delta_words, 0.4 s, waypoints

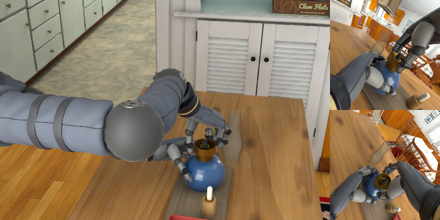R 98 599 947, -1 100 0, 91 1 41, 64, tips 15 7 124, 24 86 126, 6 87 125, -10 41 59, -22 40 54. L 96 661 951, 76 34 -56, -62 13 -77, 96, tips 15 15 122, 21 -96 125, 4 -103 125, -12 -102 121, -27 -94 107. Base. Camera 719, 0 46 89, 100 0 0

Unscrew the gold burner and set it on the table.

R right 1 cw 50 close 2t500501500i500501500m501499500r500499506l500499504 L down 1 near 1 tipaway 0 close 12t496461505i497527500m502518500r502507501l501501500 B500500500
